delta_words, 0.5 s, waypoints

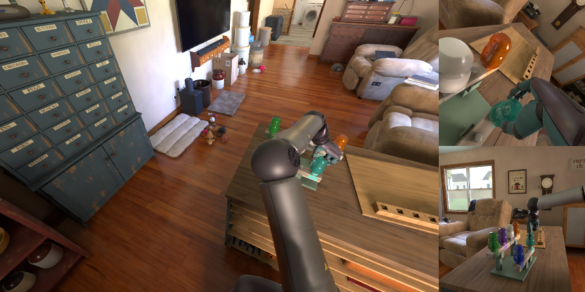R 450 567 503, 0 100 1, 98 0 -21, 40, tips 14 18 124, 24 73 125, 6 74 125, -10 43 56, -22 42 51. Base. Camera 735, 0 69 72, 100 0 0

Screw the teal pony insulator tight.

R down 1 near 1 cw 19 open 10t500495500i500506500m500504500r500500500l501499501 B500500500
